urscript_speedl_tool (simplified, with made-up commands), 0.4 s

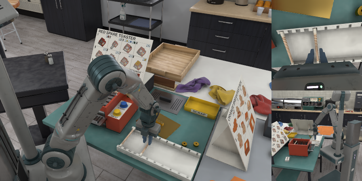R 60 853 767, 0 100 0, 87 0 -49, 18. Base. Camera 913, 0 58 82, 100 0 0

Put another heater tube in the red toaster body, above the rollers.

speedl(in_tool([0.000, 0.001, 0.016, 0.00, 0.00, 0.00]), a=5)
rq_move(213)
set_base([0.000, 0.000, 0.000])
